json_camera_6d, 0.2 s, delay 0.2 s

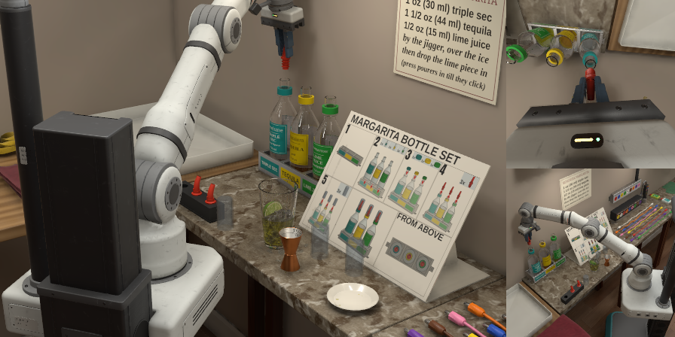R 85 -306 2096, 11 86 49, -70 -28 65, 15. Base. Camera 865, 0 -92 -38
{"arm": {"position": [0.085, -0.306, 2.096], "rotation": [-0.703, 0.421, -0.573, -0.702, -0.282, 0.654], "gripper": 0.015}, "base": [0.000, 0.000, 0.000]}

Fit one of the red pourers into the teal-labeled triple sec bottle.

{"arm": {"position": [0.084, -0.300, 2.100], "rotation": [-0.703, 0.421, -0.574, -0.703, -0.283, 0.653], "gripper": 0.000}, "base": [0.000, 0.000, 0.000]}
